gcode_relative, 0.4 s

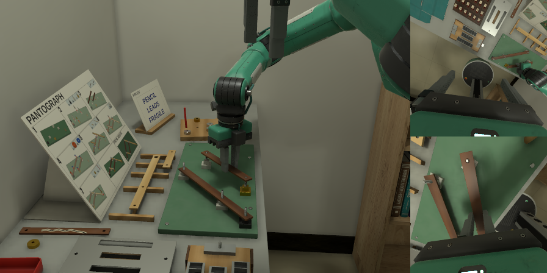R 449 -251 846, 0 0 -100, -93 -37 0, 21. L 493 73 1237, 0 0 -100, 0 -100 0, 110. Base. Camera 723 698 1361, -20 -90 -40, -98 21 0

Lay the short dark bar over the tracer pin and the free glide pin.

T1 G91 G1 X0.1 Y0.0 Z-9.5 A0.0 B0.0 C0.0 S0.0
